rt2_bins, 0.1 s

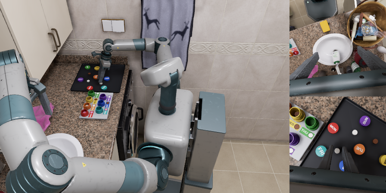R 582 -519 928, 29 19 -94, 54 -84 0, 29. L 476 216 1300, 0 0 -100, 0 100 0, 128. Base. Camera -9 654 1918, 17 -72 -67, -98 -22 -1

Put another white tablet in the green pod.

0 128 128 122 128 128 128 198 128 128 128 128 128 128 0 128 128 128
